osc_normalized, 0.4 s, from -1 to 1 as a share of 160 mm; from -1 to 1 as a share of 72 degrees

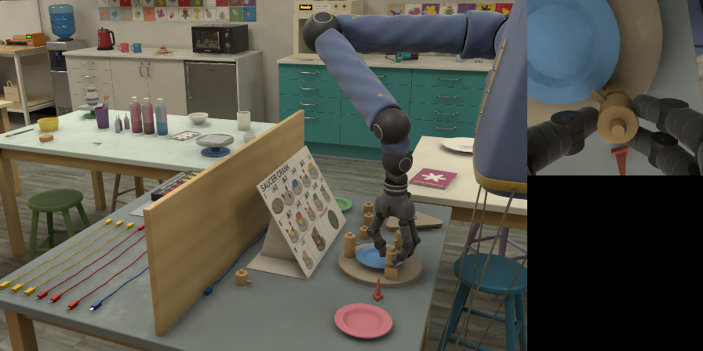R 358 148 95, 0 -1 -100, -93 37 0, 23, tips 0 -24 176, 15 23 178, -15 20 178. Base. Camera 229 1478 786, 33 -88 -34, -94 -34 -2

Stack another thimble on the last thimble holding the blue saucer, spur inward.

[-0.001, -0.001, -0.079, 0.000, 0.000, 0.000, 0.90, 0.000, 0.000, 0.000, 0.000, 0.000, 0.000, 0.000, 0.000, 0.000, 0.000, 0.000, 0.000]
